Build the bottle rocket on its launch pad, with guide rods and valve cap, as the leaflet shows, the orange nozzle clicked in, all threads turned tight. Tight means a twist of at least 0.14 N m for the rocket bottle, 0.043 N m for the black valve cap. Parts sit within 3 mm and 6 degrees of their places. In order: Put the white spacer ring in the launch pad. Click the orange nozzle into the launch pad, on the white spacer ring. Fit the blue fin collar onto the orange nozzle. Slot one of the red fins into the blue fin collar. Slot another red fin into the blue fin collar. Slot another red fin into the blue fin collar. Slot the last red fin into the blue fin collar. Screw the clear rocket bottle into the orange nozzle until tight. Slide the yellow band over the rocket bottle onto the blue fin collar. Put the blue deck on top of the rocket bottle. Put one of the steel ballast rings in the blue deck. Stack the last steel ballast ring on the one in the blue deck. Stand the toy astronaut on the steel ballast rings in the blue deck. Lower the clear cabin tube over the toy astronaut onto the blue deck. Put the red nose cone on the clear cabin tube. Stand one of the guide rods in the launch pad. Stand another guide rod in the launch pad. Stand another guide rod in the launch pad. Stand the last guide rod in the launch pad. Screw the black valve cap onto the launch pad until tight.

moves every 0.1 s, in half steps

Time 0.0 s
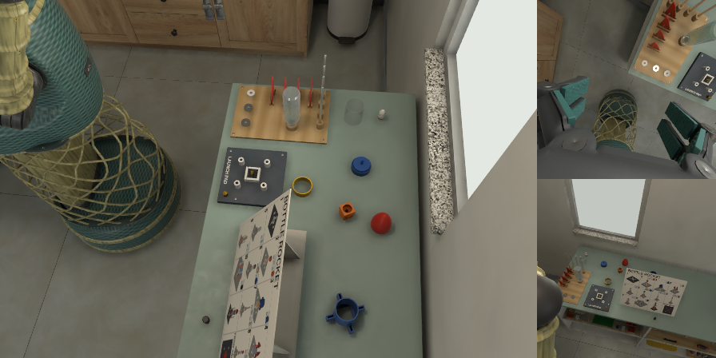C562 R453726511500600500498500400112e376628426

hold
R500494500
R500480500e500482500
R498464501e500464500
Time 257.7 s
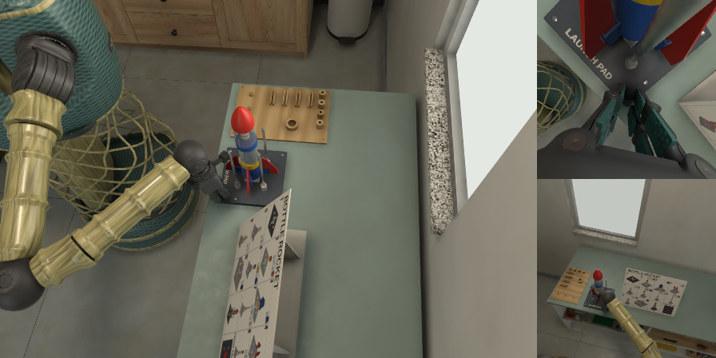C562 R448798397515599506543499410017e347744317

R500498513503588501500
R502498514500588500500
R504498513500588500500
R504498511502582499500
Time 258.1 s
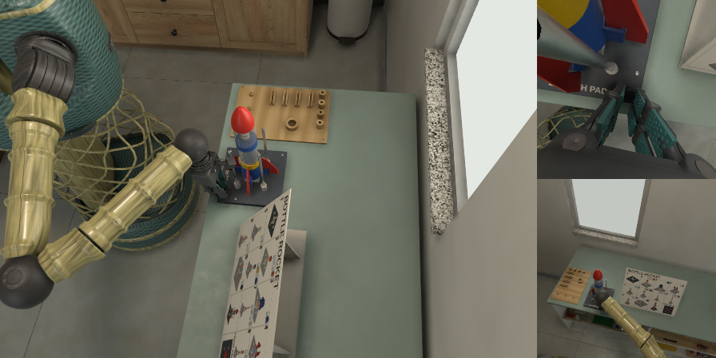C562 R448798400515599495470499405017e354739317

R505498509502568499500
R504498507500550500500
R503498503500526500500
hold
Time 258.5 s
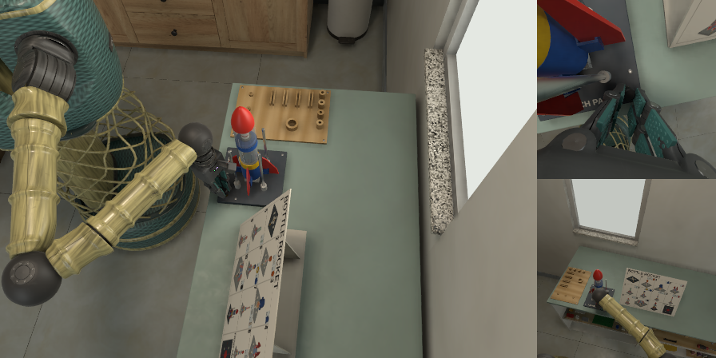C562 R449798401512599491442500418017e361734317

hold
R499500498499478498510
R498500494499454498500
R498500492500434500500
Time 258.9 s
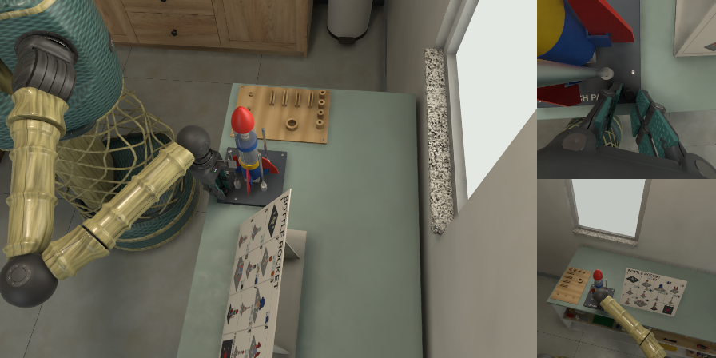C562 R448798401514599494462500407027e358736317

R497498490500420500500
R498498488500412500500e454538500
R499500490500412500500
R501500491499412498500
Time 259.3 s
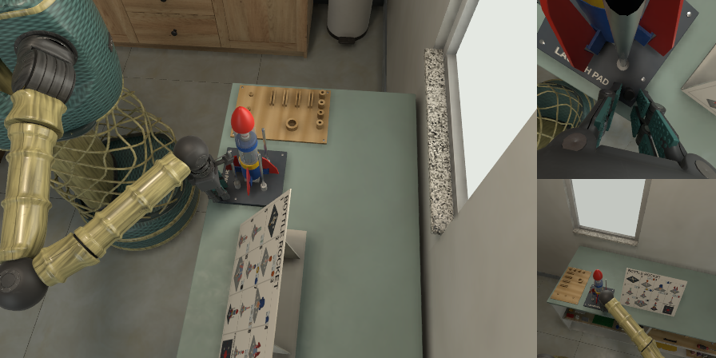C562 R448798398515599504527500404027e349743317

R505500490499412498500
R507500489500410500500
R508500491500408500500
R511500494500408500500
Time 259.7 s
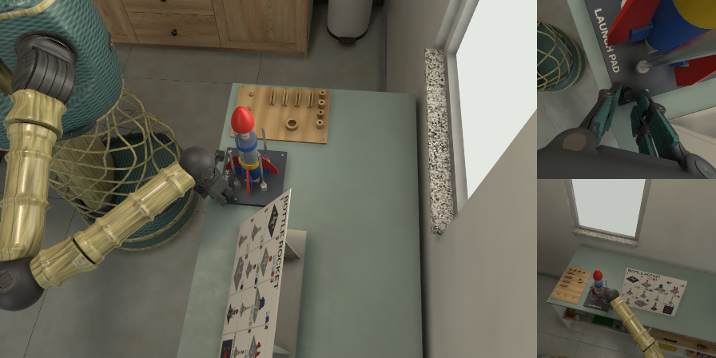C562 R450798396509599513582500443027e347743317

R511498496500406500500
R512498498499404498500
R512498498499402498500
R511498501500414500500
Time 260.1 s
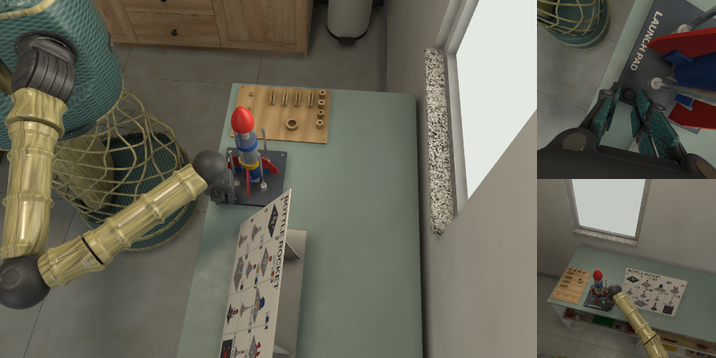C562 R452798395499599516599499511027e353738317

R509498503500434500487
R505500503500460500500
R502500499500484500500
hold
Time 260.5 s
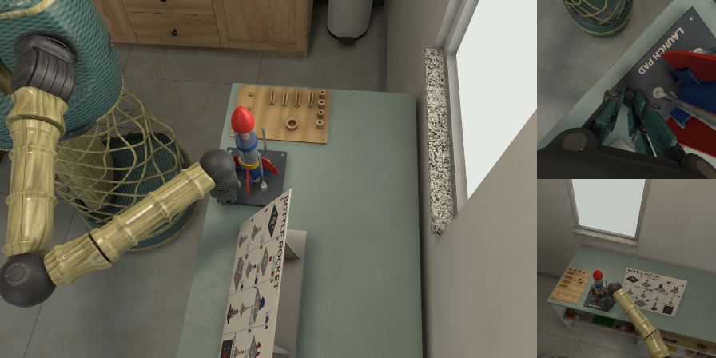C562 R453798395494599515593500536017e358735317

hold
R500498500499514498496
R496498501499536498500
R494498500500562500500e468528498
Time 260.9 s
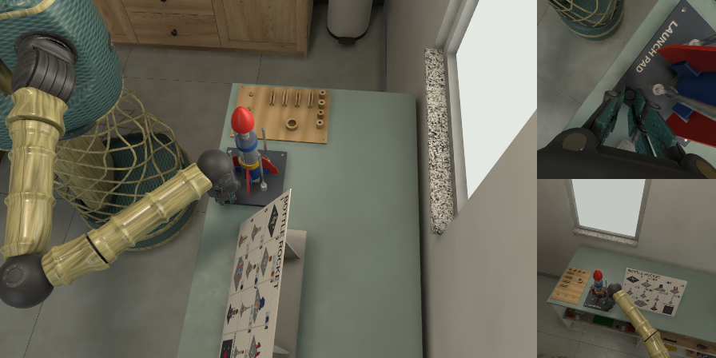C562 R453798395497599515597499525017e356736317

R490500501500584500500
R489500504500596500500
R489500506500598500500
R490500508501598502500
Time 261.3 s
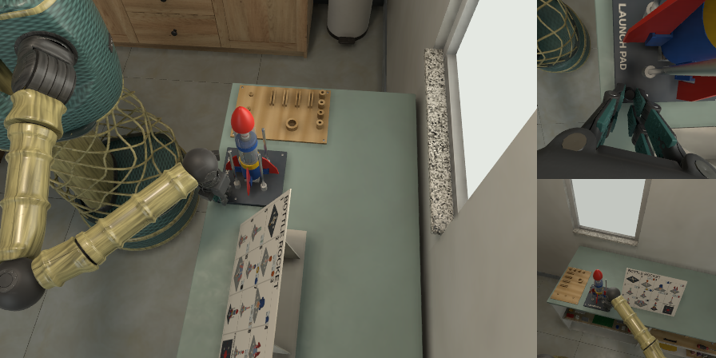C562 R450798396508599513587499451017e348742317

R492500509503596501500
R493500511502594499500e492512502
R496500512500592500500e507506502
R498500513503590501500
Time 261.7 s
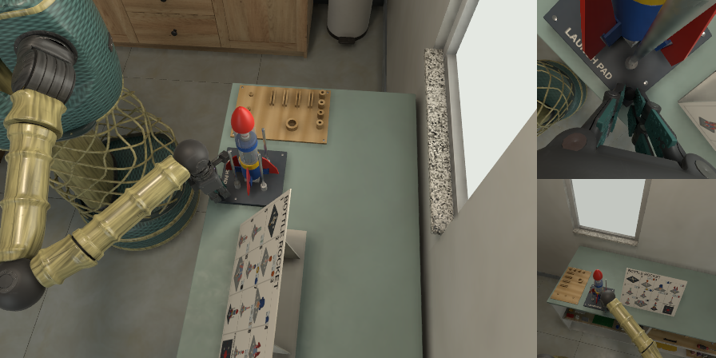C562 R448798398515599504536499407017e347744317

R500500513503590501500
R502500514502590499500
R504500513500588500500
R504500513502584499500
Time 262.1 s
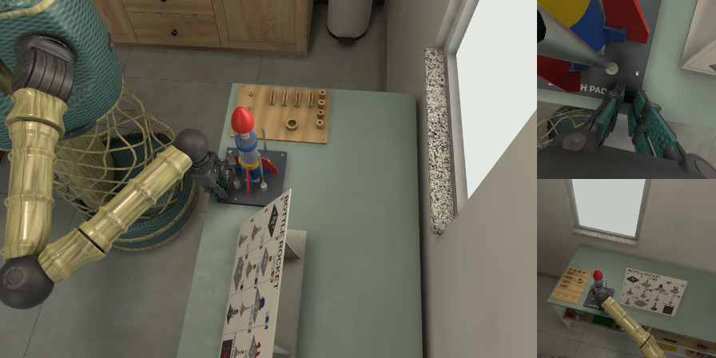C562 R448798400515599495471499404017e354739317

R506500511502570499500
R504500507502552499500
R503500503500528500500
hold
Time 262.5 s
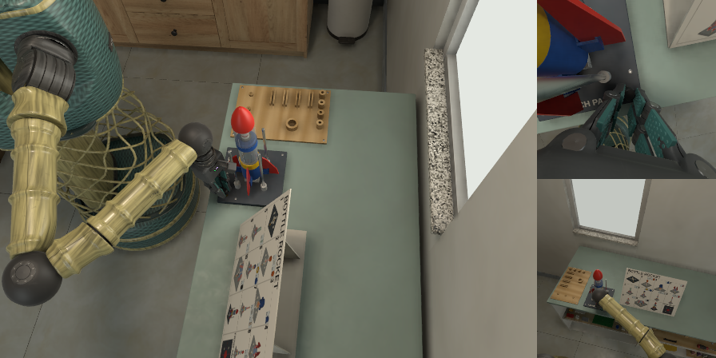C562 R449798401512599490442499418017e361734317

hold
R499500498502478499510
R499500496502454499500
R498500492499434498500
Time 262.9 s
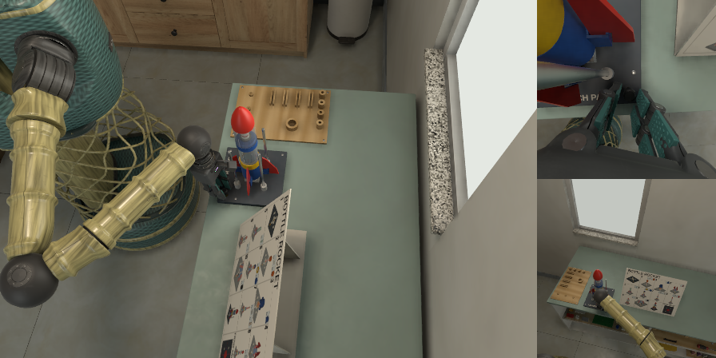C562 R448798401514599494463500407027e358736317

R497498490499420498500
R496498489500414500500
R501500489500412500500
R503500491500412500500
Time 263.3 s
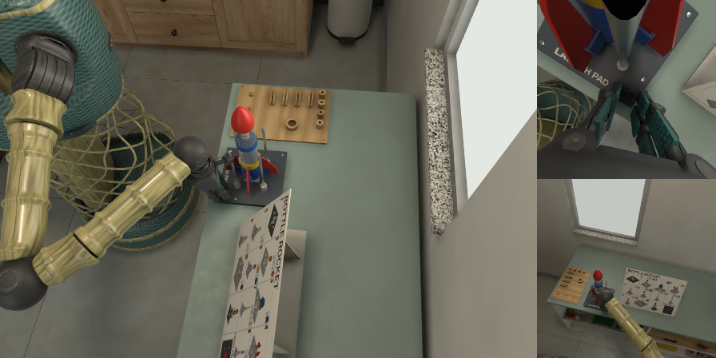C562 R448798398515599504527500404027e349742317

R503500491500412500500
R505500490499410498500
R508500491499408498500e500502500
R511498494500408500500e512494498
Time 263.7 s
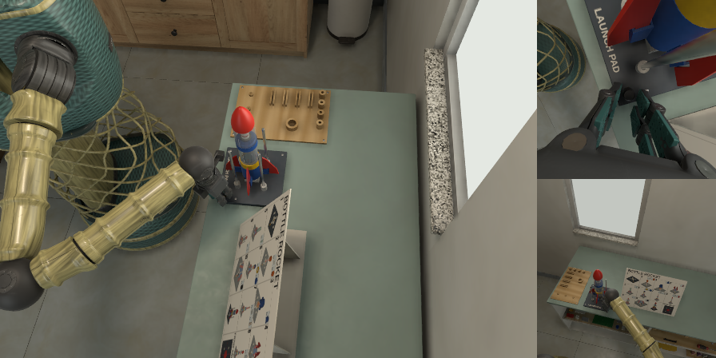C562 R450798396509599512582499443027e347744317

R511498496500406500500e520486498
R514498498500404500500e528480497
R513500500500402500500e537474498
R511500501500414500500e538472500
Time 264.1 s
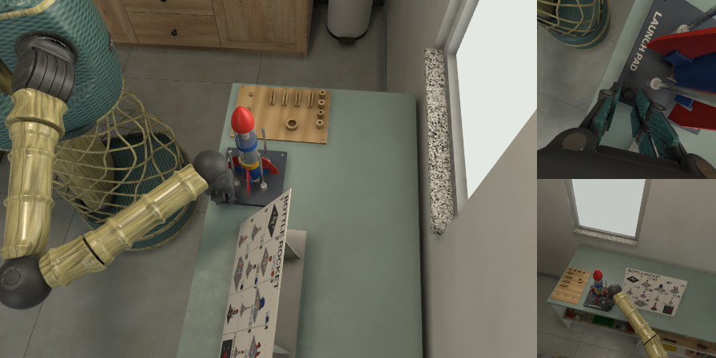C562 R453798395499599516599500511027e353739317

R509500501500434500487e532474500
R505498503499460498500
R501498502499484498500
hold
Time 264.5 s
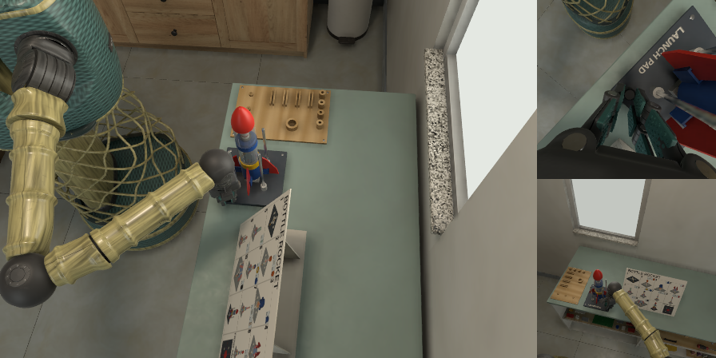C562 R453798395495599515593499535017e358736317

R501498502500500500500
R501498502500514500495
R496498501500536500500
R494498500500560500500
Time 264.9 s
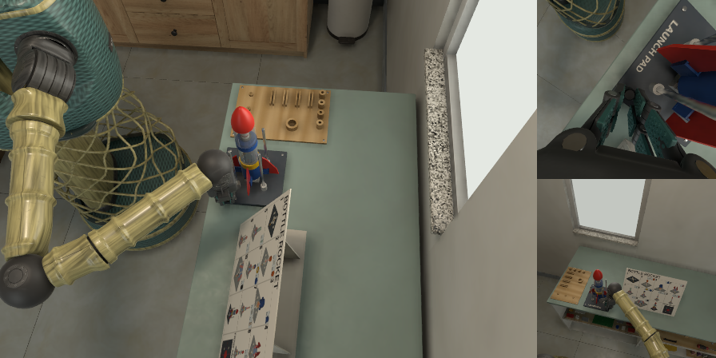C562 R453798395497599515598500519017e356737317

R490498501500584500500
R489500504500596500500
R489500506502598499500
R490500508502598499500
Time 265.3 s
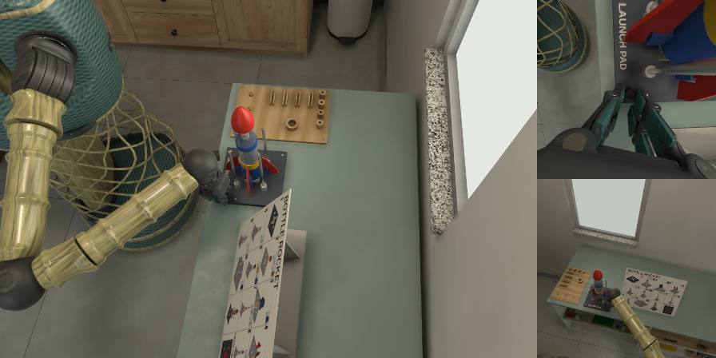C562 R450798395508599513587499451017e348743317

R493500511501596502500
R494500513501592502500
R496500514502592499500
R498500513502590499500
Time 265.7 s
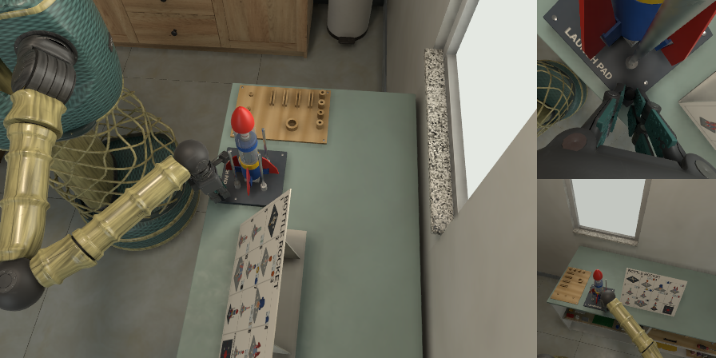C562 R448798398515599505535499406017e347743317

R500500513502588499500
R502500514502588499500
R504500513502590499500
R506500513502584499500
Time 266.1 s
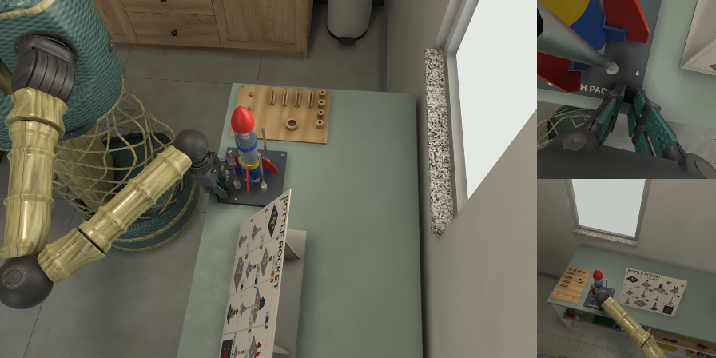C562 R448798400515599495470499405017e354739317

R506500511500570500500
R506500506502552499500
R504500505502526499500
R503500501500508500500
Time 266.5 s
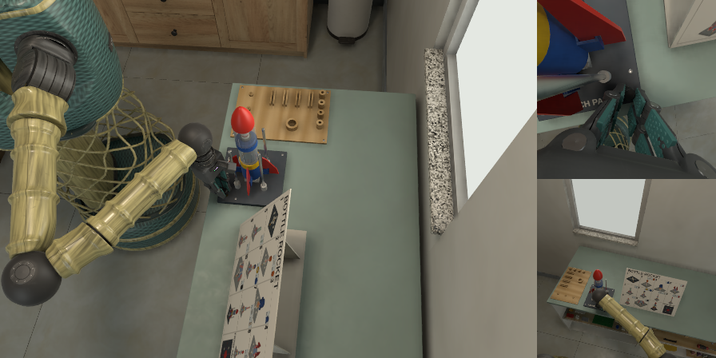C562 R449798401512599491443499418017e361734317

hold
hold
R499500498500478500510
R499500496500454500500
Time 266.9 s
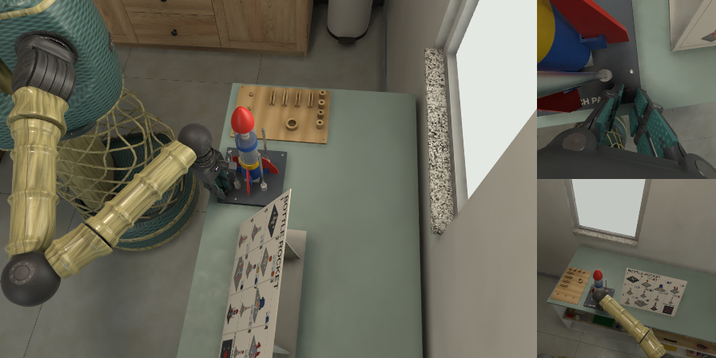C562 R449799401513599492452499412026e360734317

R498500492501434497500
R497498490501420497500e449540500
R498498488500416500500e456538500
R501500489500414500500
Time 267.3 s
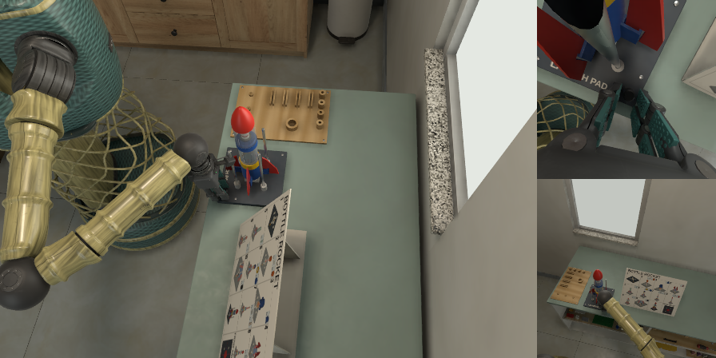C562 R448798399515599501510500400027e351742317

R503500491500412500500
R503500491499410498500
R505500490499410498500
R508500491500408500500
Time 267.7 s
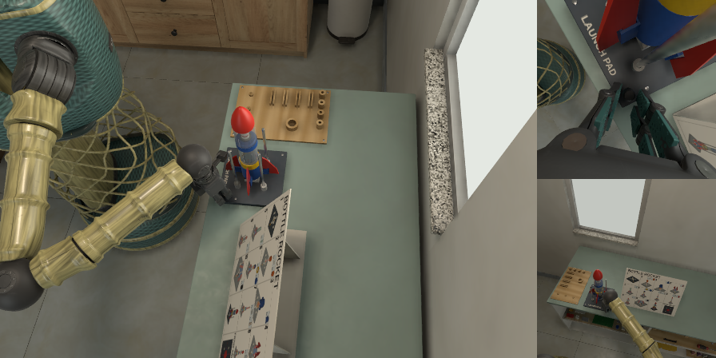C562 R449799396512599511570500429027e346744317

R510498492500408500500
R511498496499406498500
R512498498499404498500
R515500499500402500500
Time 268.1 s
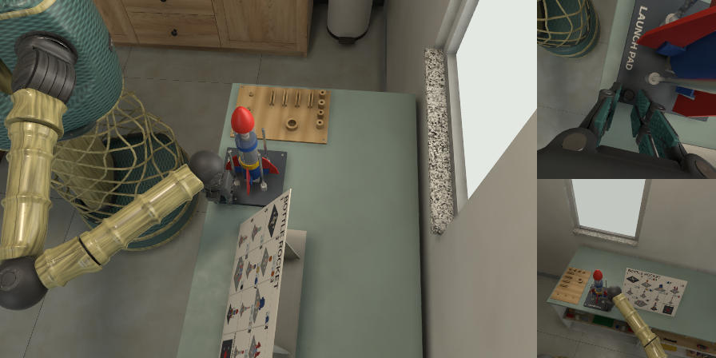C562 R452798395502599516600499493027e351740317

R513500500500414500500
R509498501500434500487
R503498503499460498500
R501498502499484498500
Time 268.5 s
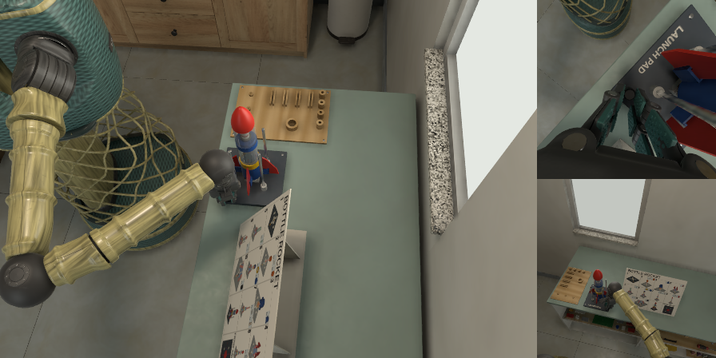C562 R453798395495599515594499535017e358735317

R503498501500496500500
hold
R501500502500514500495
R496500501499536498500
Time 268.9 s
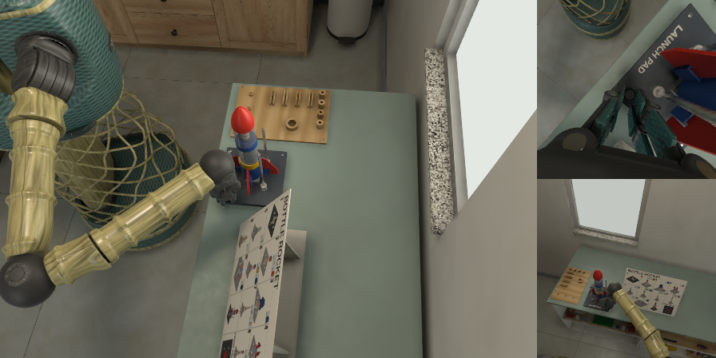C562 R453799395495599515595500533017e358735317

R494500502499562498500
R490500501500584500500e460536500
R489500504500596500500
R489500506500600500500
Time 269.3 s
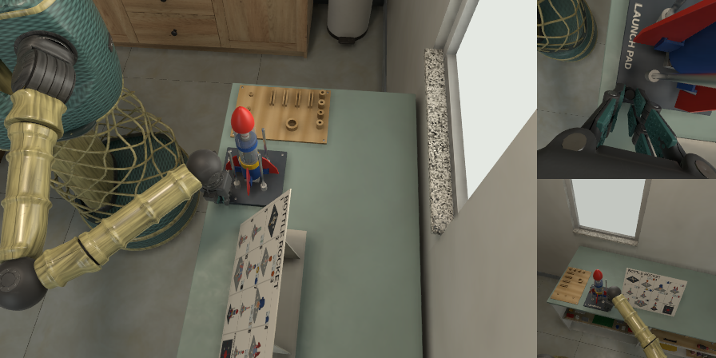C562 R450798395506599514595499468017e350742317

R490500509502598499500
R493500511503594501500
R494500513503594501500
R496500514502592499500
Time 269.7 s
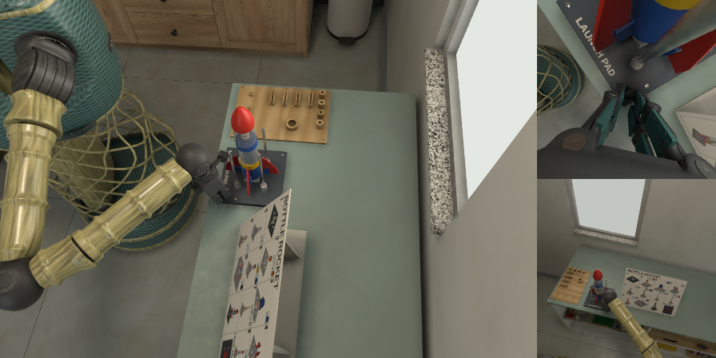C562 R448798397514599507551499414017e347744317

R498500513502590499500
R501500515502590499500
R502500514503590501500
R504500513502588499500
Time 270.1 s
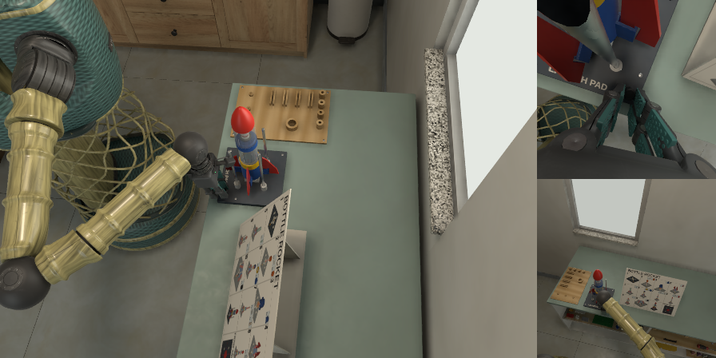C562 R448798399515599498494499400017e352740317

R506500513500584500500
R508500510500570500500
R507500508502552499500
R504500505501528497500
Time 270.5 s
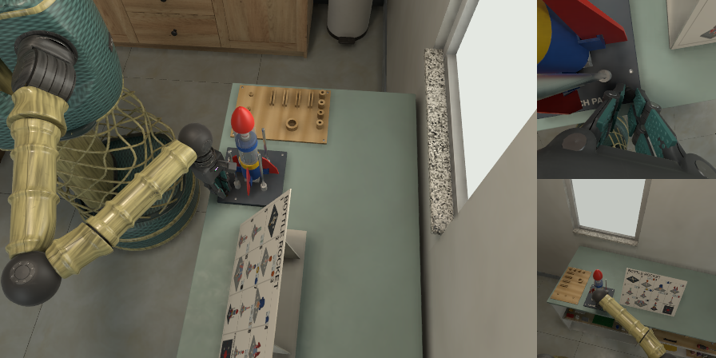C562 R449799401512599491444499417017e361734317

hold
hold
R499500498500476500510
R499500496500450500500
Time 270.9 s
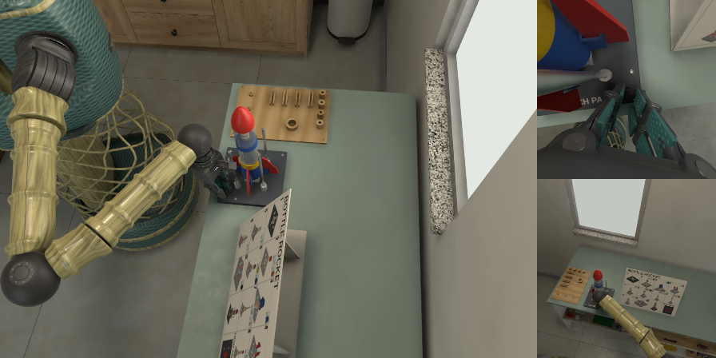C562 R449799401513599492453499412024e360734317

R499500492502432499500
R499500490502420499500
R498500488499414498500e454536500
R499500490499414498500e463530502
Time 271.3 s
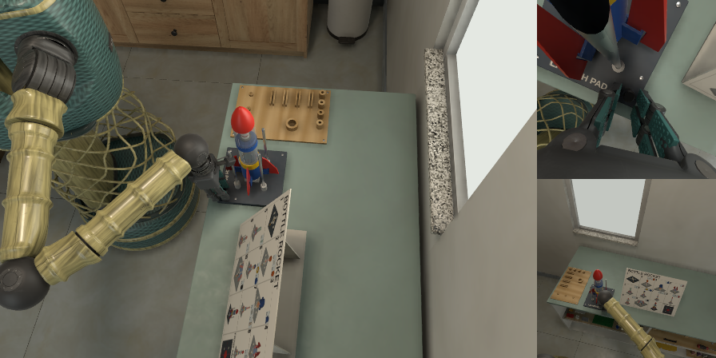C562 R448799399516599500504500400027e351741317

R501498489500414500500e471522501
R503498491500412500500e484510501
R508500491500412500500e493500498
R508500491500410500500e502498499
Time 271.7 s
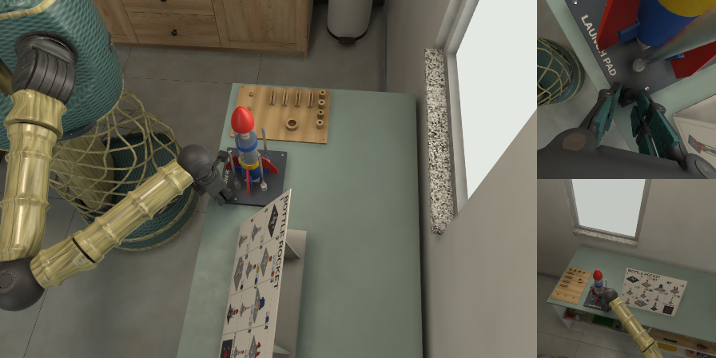C562 R449799396511599511571500429027e347744317

R510500492499408498500
R511500496499406498500
R510500499500416500500
R510498499500430500500
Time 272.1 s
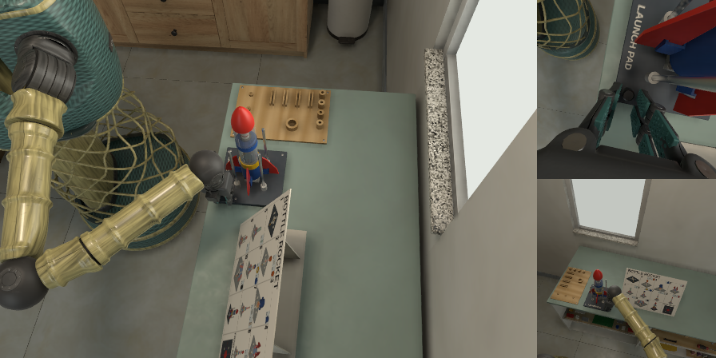C562 R451799395503599515598500481027e351741317

R506498500500454500483
R502498499500480500500
hold
R503498501499500498500
